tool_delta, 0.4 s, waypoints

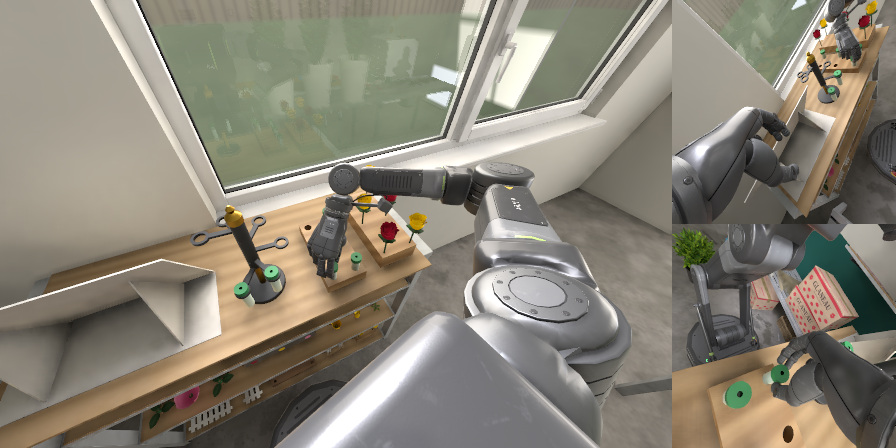R -8 493 319, 0 100 0, -41 0 -91, 29, tips 15 25 125, 23 70 125, 6 68 125, -10 40 66, -22 39 59. L -428 188 10, 0 100 0, -17 0 -99, 46, tips 15 -16 124, 24 -77 125, 6 -78 125, -10 -40 66, -21 -39 59. Base. Head -35 47. Camera 590, 0 73 69, 100 0 0

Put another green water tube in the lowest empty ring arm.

R500500500500500500494t500501499i500494501m500498499r500500500l500500500 L500500500500500500501t500500500i500500500m500500500r500500500l500500500 B500500500
